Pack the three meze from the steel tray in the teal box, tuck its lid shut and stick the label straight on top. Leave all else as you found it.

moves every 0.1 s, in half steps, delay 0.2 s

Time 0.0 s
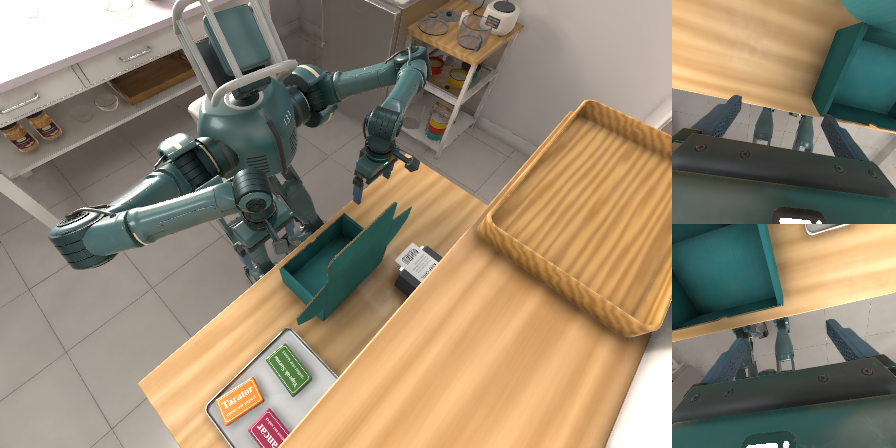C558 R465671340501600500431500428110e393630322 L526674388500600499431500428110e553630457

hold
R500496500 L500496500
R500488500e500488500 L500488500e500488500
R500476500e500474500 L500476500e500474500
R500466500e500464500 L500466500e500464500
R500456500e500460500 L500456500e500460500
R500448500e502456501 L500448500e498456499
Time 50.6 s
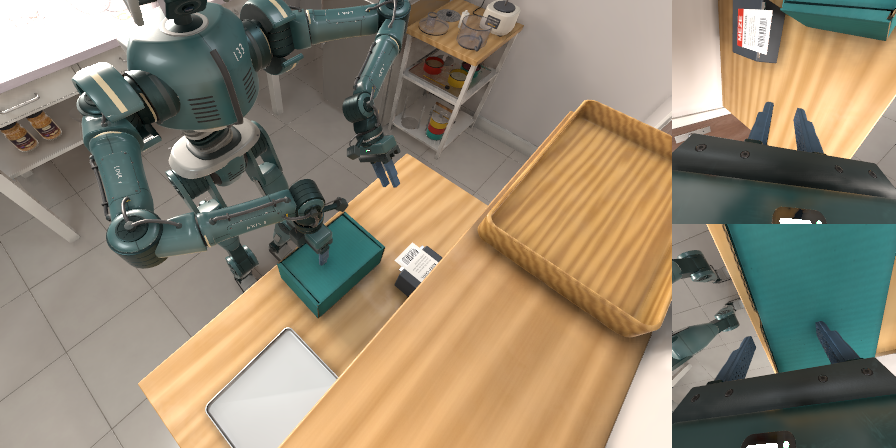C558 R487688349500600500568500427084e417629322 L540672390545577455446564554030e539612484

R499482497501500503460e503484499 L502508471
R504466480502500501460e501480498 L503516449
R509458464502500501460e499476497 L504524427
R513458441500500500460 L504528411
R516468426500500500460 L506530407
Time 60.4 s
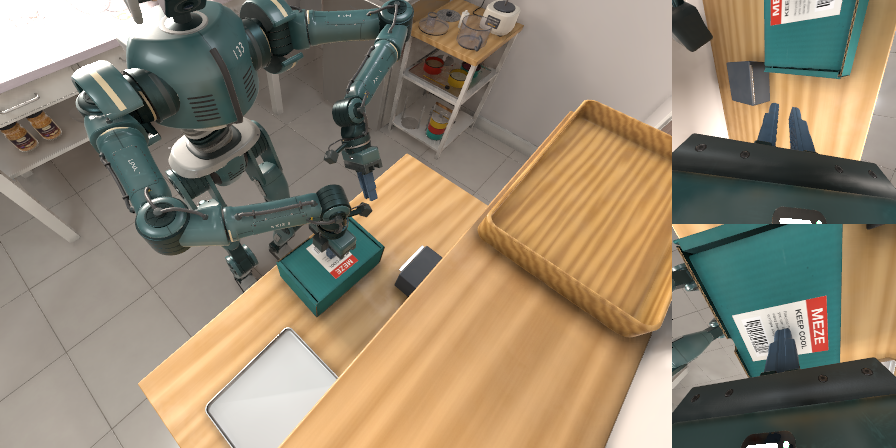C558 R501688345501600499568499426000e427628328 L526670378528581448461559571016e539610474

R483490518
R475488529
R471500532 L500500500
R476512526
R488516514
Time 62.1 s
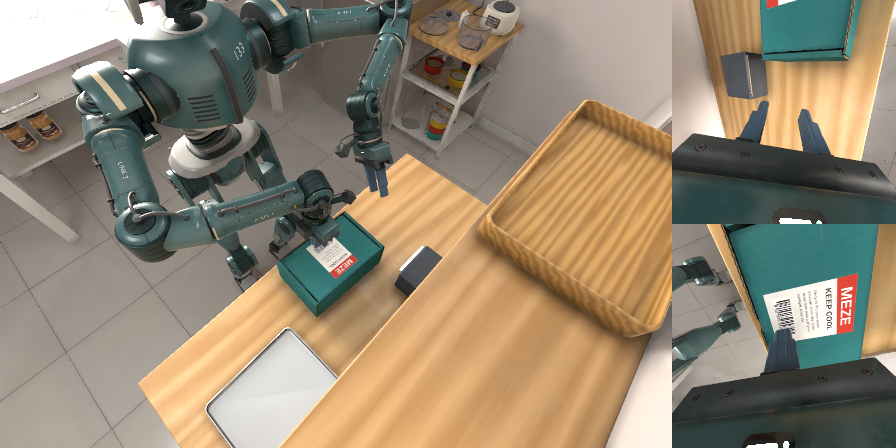C558 R490682350500600500568500426002e420625323 L531670382526583450462556573046e539610480

R410472448500500500540 L516500520
R412474449 L512500516
R419476453 L508500511
R440482464e435486494
R463488477 L502500501
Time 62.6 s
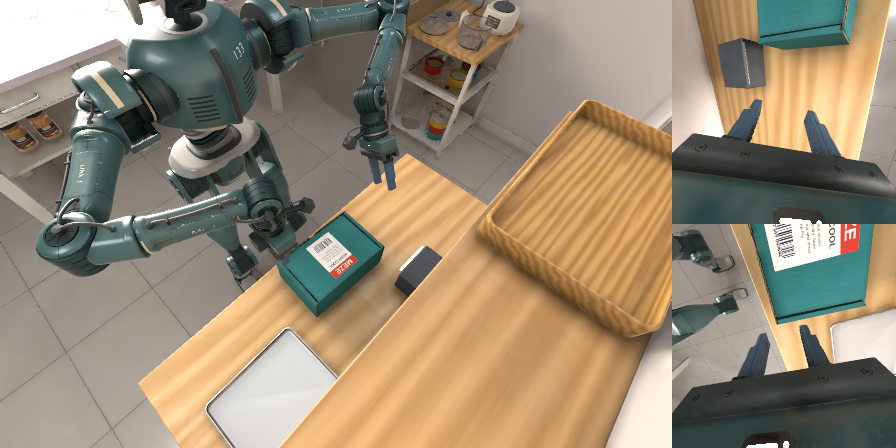C558 R467673336501600500568499426047e395622315 L535670388526583450462556573059e538611488

R481494489 L502500501
hold
hold
hold
hold
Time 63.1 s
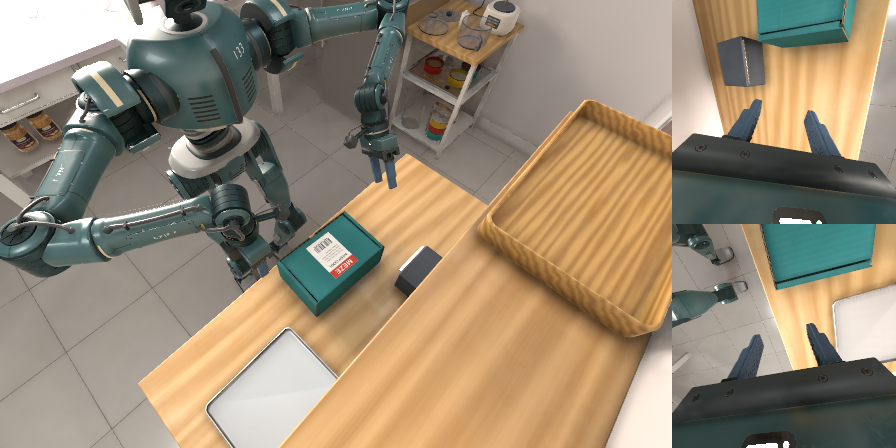C558 R458670331501600500568499426060e384620314 L535670389526583450462556573059e538611488

hold
hold
hold
hold
hold
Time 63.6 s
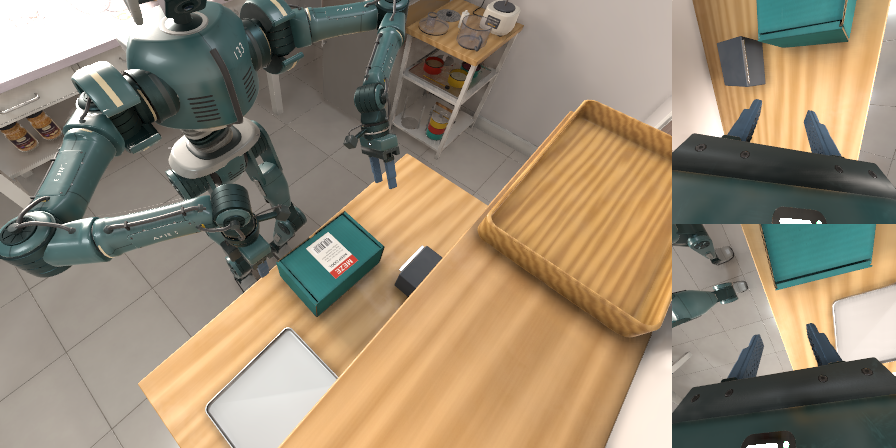C558 R458670331500600500568499426060e384620314 L535670389526583450462556573059e538611488

hold
hold
hold
hold
hold
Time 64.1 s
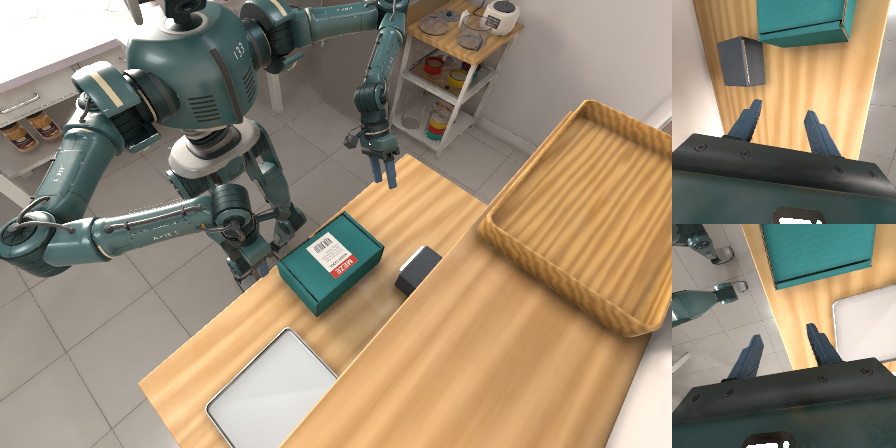C558 R458670331500600500568499426060e384620314 L535670389526583450462556573059e538611488

done
